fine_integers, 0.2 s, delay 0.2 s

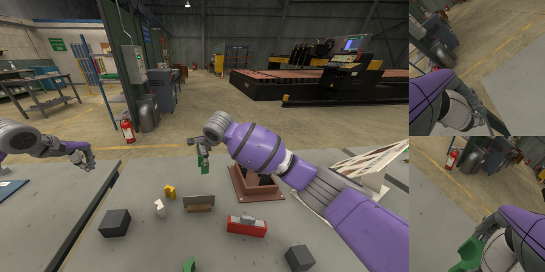R 599 -38 150, 0 0 -100, 98 20 0, 51, tips 15 13 124, 24 79 125, 6 79 125, -10 41 57. L 560 380 169, 0 0 -100, -100 4 0, 0, tips 15 -44 124, 24 -53 126, 6 -51 125, -10 -41 60. Base. Head -5 31. Camera 164 -7 519, 85 -7 -51, -8 -100 0
59906,-3840,15037,-19850,-24346,-10,5137,1470,1250,12448,2387,7859,12536,607,7915,12487,-960,4129,5667,56002,38046,16885,21793,-22616,-90,0,1548,-4375,12426,2364,-5302,12562,585,-5111,12513,-987,-4148,6008,0,0,0,-830,5395

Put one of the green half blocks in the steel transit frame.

60797,-10092,16841,-24693,-19419,62,3656,1766,4842,11533,2183,5811,12133,547,6188,12004,-1007,4170,5630,55991,38028,16922,21799,-22620,-91,0,1557,-4707,12307,2321,-5121,12465,574,-4904,12417,-986,-4157,6010,-6,-11,-1,-830,5395
